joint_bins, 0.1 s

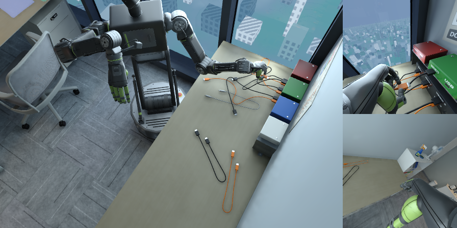R joints 123 19 -77 79 -96 101 -121, 502 -50 525, 0 0 -100, 100 0 0, 96, tips 15 -12 123, 21 106 124, 4 106 125, -13 107 122, -28 104 102. L joints 21 21 43 100 -42 -102 88, 296 672 155, 27 40 -88, 82 -58 -1, 4, tips 18 -32 107, 19 -58 109, 6 -45 63, -10 -42 56, -22 -42 51. Torso joints 474. Base. Camera 1150 161 1526, -45 -3 -89, 10 99 -8

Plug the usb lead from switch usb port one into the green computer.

128 128 128 128 128 128 128 255 128 128 128 128 128 128 128 128 128 128 128 128 128 128 128 136 131 124 115 129 133 130 0 128 128 128 128 128 128 128 128 128 128 128 128 128 128 128 128 128 128 128
